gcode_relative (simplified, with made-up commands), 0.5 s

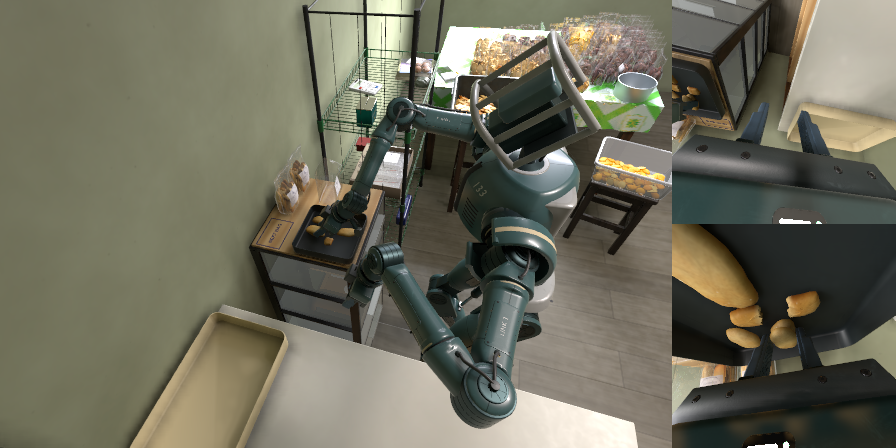R 583 -2 915, 64 -4 -77, 6 100 0, 33. L 393 304 1048, 41 -4 -91, 9 100 0, 42. Base. Camera 237 780 1874, 23 -63 -74, -96 -26 -8

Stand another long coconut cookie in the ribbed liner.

T1 G91 G1 X-1.6 Y0.5 Z29.0 A0.0 B0.0 C0.0 S31.1
